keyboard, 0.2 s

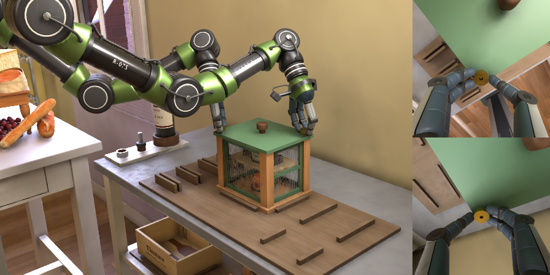R 249 472 1336, 13 99 5, -32 0 95, 20, tips 0 -20 145, 12 17 145, -12 17 147. L 12 472 1396, 14 99 -1, -3 0 -100, 21, tips 0 21 144, 12 -18 146, -12 -16 145. Base. Camera 688, -2 34 94, 100 6 0

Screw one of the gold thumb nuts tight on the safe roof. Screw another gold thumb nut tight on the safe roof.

R> r1 s2 q24 z4 thumb 0 -3 0 index 0 2 0 middle 0 3 0 L> s1 q22 z3 thumb 0 2 0 index 0 -1 0 middle 0 -1 0
